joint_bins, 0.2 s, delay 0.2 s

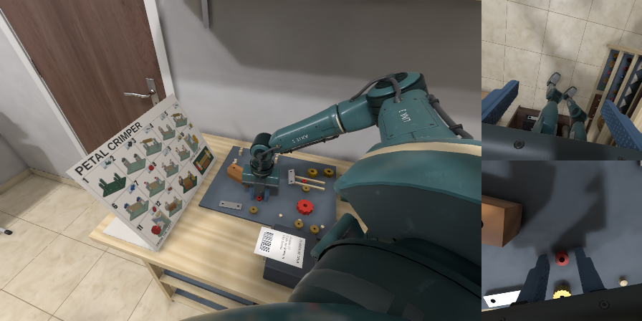R joints 87 69 -124 97 -96 54 82, 396 -412 23, 0 -1 -100, -79 -61 0, 35. L joints 102 76 -87 121 -80 101 -105, 360 329 298, 0 0 -100, 49 -87 0, 110. Torso joints 499. Base. Head -42 41. Camera 92 -56 585, 56 -51 -66, -67 -74 0

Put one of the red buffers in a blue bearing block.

128 128 128 128 128 128 128 0 128 128 128 128 128 128 128 255 128 128 128 128 128 128
